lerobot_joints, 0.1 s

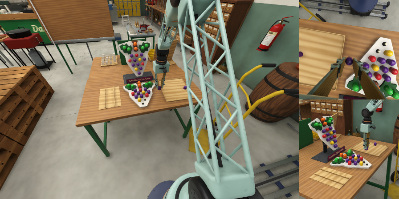R joints 7 46 94 -1 39 -6, 866 -99 934, 1 -1 -100, 0 100 -1, 33. Torso joints 158. Camera 59 191 1591, 69 -17 -70, -23 -97 0
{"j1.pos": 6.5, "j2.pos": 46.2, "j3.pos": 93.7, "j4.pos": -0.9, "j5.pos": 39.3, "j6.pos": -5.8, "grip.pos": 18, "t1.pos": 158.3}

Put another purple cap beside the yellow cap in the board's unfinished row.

{"j1.pos": 3.3, "j2.pos": 45.0, "j3.pos": 96.7, "j4.pos": 0.1, "j5.pos": 38.3, "j6.pos": -3.3, "grip.pos": 0, "t1.pos": 158.3}
